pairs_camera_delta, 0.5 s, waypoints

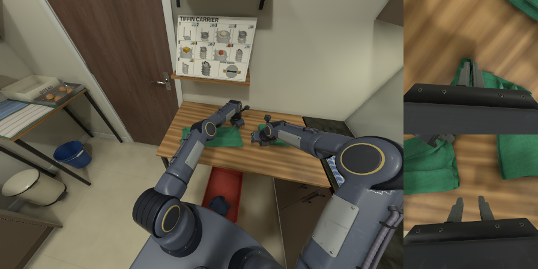R 311 40 766, 1 27 96, 100 3 -2, 31. L 264 -50 971, 32 52 79, 38 70 -61, 5. Base. Head 29 49. Camera 719, 0 -66 -75

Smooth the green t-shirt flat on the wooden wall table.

R: position x=+0 y=+0 z=+0 rotation rx=+0.3 ry=+0.0 rz=+0.0 | L: position x=+0 y=-2 z=+2 rotation rx=-0.2 ry=+0.2 rz=-0.3 grip=+2 | base forward=+0 left=+0 turn_left=+0.0 | head pan=+0.1 tilt=+0.0
